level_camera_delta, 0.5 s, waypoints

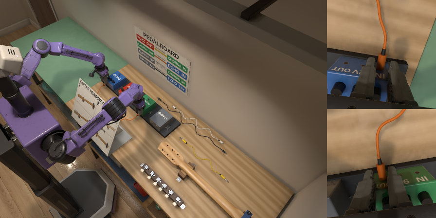R -168 1289 945, 0 100 0, -69 0 72, 23. L -432 1287 1219, 0 100 0, -69 0 72, 23. Base. Camera 2214, 0 80 60, 100 1 0

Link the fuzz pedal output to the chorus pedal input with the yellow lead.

R485365487500500500500 L486366486 B500500500
